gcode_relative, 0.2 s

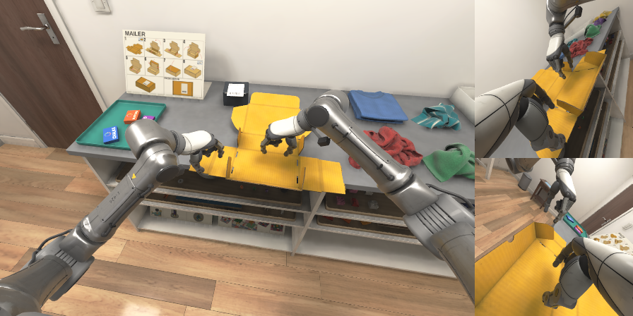R 665 -38 81, 14 4 -99, 4 100 4, 36, tips 13 15 134, 16 87 136, 7 47 80, -11 44 71. L 574 161 98, 20 -11 -97, -76 61 -23, 37, tips 13 -14 134, 16 -88 135, 7 -47 80, -11 -43 71. Base. Head 9 46. Camera 135 12 590, 69 10 -72, 15 -99 0

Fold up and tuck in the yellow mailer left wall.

T1 G91 G1 X0.1 Y-2.4 Z18.5 A0.5 B0.6 C0.0 S36.9
T1 M100 (index) -0.1 1.4 0.0
T2 G91 G1 X0.3 Y-0.8 Z5.6 A1.3 B0.8 C-4.8 S37.1
T2 M100 (thumb) 0.1 1.1 -0.5
